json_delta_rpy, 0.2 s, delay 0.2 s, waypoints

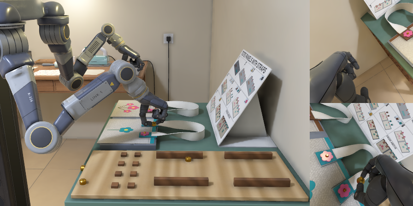R 512 -114 57, 0 0 -100, 86 51 0, 5, tips 18 32 106, 18 60 108, 6 45 62, -10 43 56, -22 42 51. L 374 439 127, 0 0 -100, -100 0 0, 30, tips 16 -16 107, 16 -78 108, 6 -44 74, -10 -40 66, -21 -39 60. Base. Camera 571 -1152 473, -5 95 -30, 100 5 -1

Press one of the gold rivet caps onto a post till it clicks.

{"right": {"position": {"x": -5.9, "y": 96.3, "z": -0.1}, "rotation": {"roll": 0.2, "pitch": -0.1, "yaw": 0.0}, "grip": 0.00, "thumb": {"thumb_x": 0.0, "thumb_y": 5.0, "thumb_z": -2.3}, "index": {"index_x": 1.1, "index_y": -6.8, "index_z": -2.9}, "middle": {"middle_x": 0.0, "middle_y": 0.0, "middle_z": -0.1}, "ring": {"ring_x": 0.2, "ring_y": -0.5, "ring_z": 0.1}, "little": {"little_x": 0.6, "little_y": -0.7, "little_z": 0.2}}, "left": {"position": {"x": 0.0, "y": -0.5, "z": 0.2}, "rotation": {"roll": 0.0, "pitch": 0.2, "yaw": -0.3}, "grip": 0.32, "thumb": {"thumb_x": 0.2, "thumb_y": 0.7, "thumb_z": -0.1}, "index": {"index_x": -0.1, "index_y": 0.0, "index_z": -0.1}, "middle": {"middle_x": 0.0, "middle_y": 0.4, "middle_z": -1.6}, "ring": {"ring_x": 0.0, "ring_y": 0.0, "ring_z": -0.1}, "little": {"little_x": 0.2, "little_y": 0.1, "little_z": 0.1}}, "base": {"forward": 0.0, "left": -0.1, "turn_left": 0.0}}
